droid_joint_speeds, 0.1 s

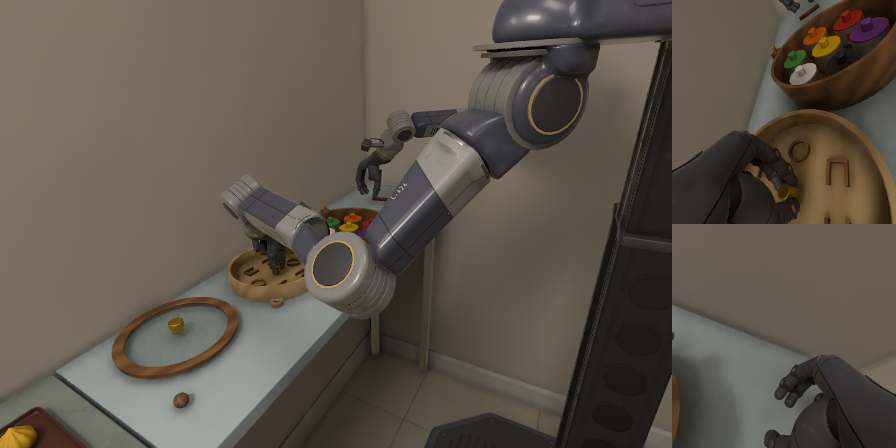R joints 57 67 -94 100 32 -75 69, 533 -262 80, 0 1 -100, 93 -37 0, 33, tips 15 23 124, 24 71 125, 6 70 125, -10 40 66, -21 39 59. L joints 42 51 -67 70 72 -67 -48, 561 165 25, 0 0 -100, -49 87 0, 10, tips 15 -32 124, 24 -56 125, 6 -59 125, -10 -40 61, -21 -40 56. Torso joints 627. Base. Camera 30 731 448, 50 -78 -39, -85 -52 -5

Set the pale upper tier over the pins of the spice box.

[-0.02, -0.02, 0.05, -0.20, -0.14, -0.29, 0.40, 0.66, 0.000, 0.000, 0.000, 0.000, 0.000, 0.000, 0.000, 0.000, 0.000, 0.000, 0.000, 0.000, 0.000, 0.000, 0.000, 0.03, 0.20, 0.08, 0.24, 0.06, -0.23, 0.25, 1.00, 0.000, 0.000, 0.000, 0.000, 0.000, 0.000, -0.001, 0.012, -0.001, 0.001, 0.000, -0.017, 0.000, 0.000, 0.000, -0.007, 0.000, 0.000, 0.00]
